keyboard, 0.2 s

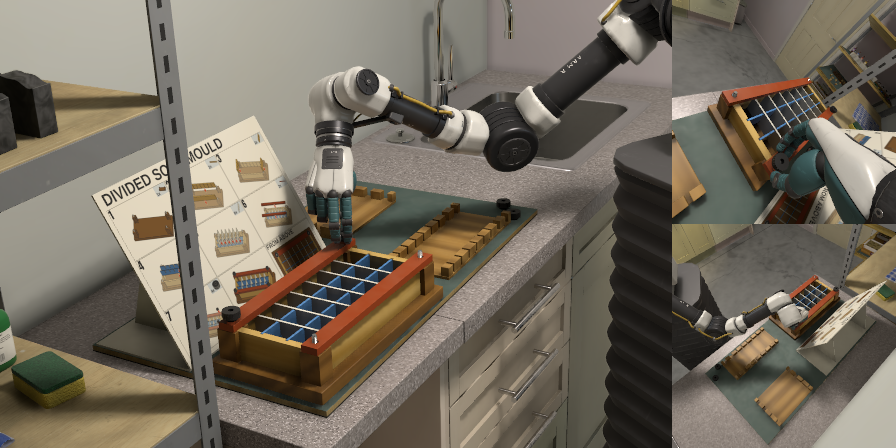R -28 702 1627, -1 100 1, -10 1 -99, 29, tips 15 25 125, 24 69 126, 6 69 125, -10 40 66, -21 40 59. Base. Camera 815, -2 39 92, 100 6 0

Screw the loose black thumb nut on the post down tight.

> s1 q14 x11 thumb 0 1 0 index 0 -2 0 little 1 0 1
